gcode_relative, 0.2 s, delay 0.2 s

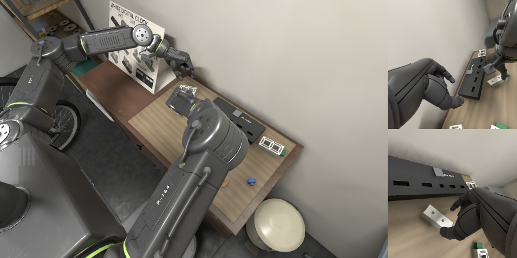R 537 7 55, 0 -1 -100, 64 -76 1, 25, tips 13 13 104, 13 65 106, 5 37 63, -8 34 56, -18 33 50. L 584 171 188, -3 -34 -94, -66 71 -24, 20, tips 12 -17 104, 13 -62 105, 5 -36 62, -8 -34 56, -18 -33 50. Base. Camera 244 -268 696, 32 42 -85, 70 -71 -9

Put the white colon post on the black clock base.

T1 G91 G1 X0.2 Y0.0 Z-12.3
T2 G91 G1 X0.0 Y0.0 Z0.0 A0.0 B0.0 C0.0 S19.8
